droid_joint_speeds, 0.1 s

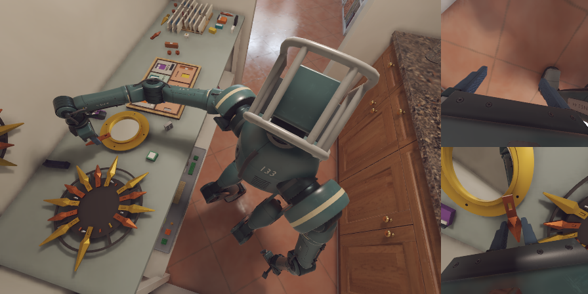R joints 84 50 -70 48 -103 99 -4, 561 -487 904, 0 0 -100, -2 100 0, 29. L joints 10 28 -109 30 -142 2 -112, 95 375 295, -1 1 -100, 0 -100 -1, 110. Torso joints 307. Base. Camera 376 152 1664, -29 -38 -88, -84 54 5

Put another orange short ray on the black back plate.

[0.00, 0.00, 0.00, -0.01, 0.00, 0.00, 0.00, 0.83, 0.00, 0.00, 0.00, 0.00, 0.00, 0.00, 0.00, 0.00, 0.000, 0.054, -0.015, 0.61]
